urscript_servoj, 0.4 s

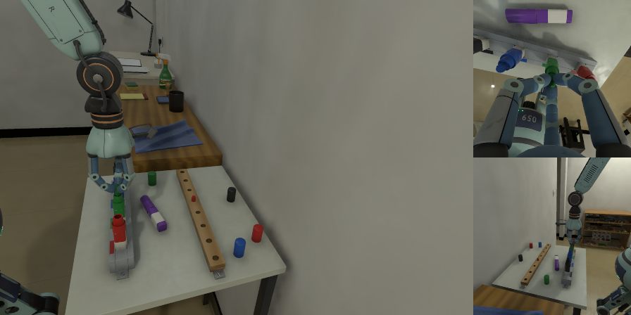R joints 5 12 132 -1 28 100, 340 -37 145, 2 -2 -100, -24 -97 1, 6, tips 0 -11 146, 9 5 146, -10 5 146. Torso joints 289. Base. Camera 375 -611 519, 36 81 -46, 93 -35 11
servoj([0.0909, 0.2020, 2.3084, -0.0142, 0.4856, 1.7399])
rq_move(244)
set_thumb([0.000, -0.011, 0.146])
set_index([0.009, 0.005, 0.146])
set_middle([-0.010, 0.005, 0.146])
set_torso([0.289])
set_base([0.000, 0.000, 0.0000])

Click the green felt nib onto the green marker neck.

servoj([0.0911, 0.2111, 2.3109, -0.0144, 0.4735, 1.7396])
rq_move(255)
set_thumb([0.000, 0.002, 0.139])
set_index([-0.007, -0.005, 0.135])
set_middle([0.006, -0.004, 0.136])
set_base([0.000, 0.000, -0.0001])
